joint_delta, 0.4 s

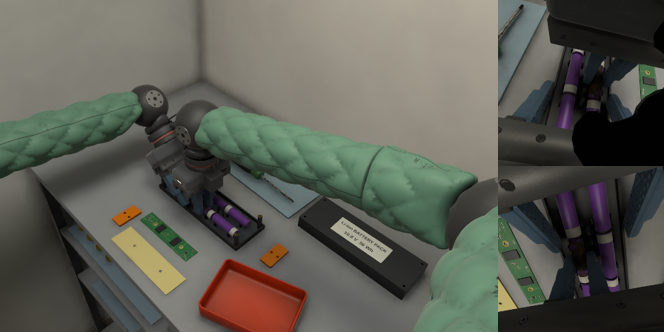R joints 69 29 -91 85 72 -77 5, 819 -77 22, 0 0 -100, 81 -59 0, 17. L joints 57 14 -68 56 104 -83 -95, 857 -58 26, -42 -60 -68, -81 59 -2, 75. Torso joints 843. Base. Camera 208 -237 698, 74 8 -67, 14 -99 4

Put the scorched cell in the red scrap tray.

R503502503503503495499483 L496496491491490503502499 T499 B500500500
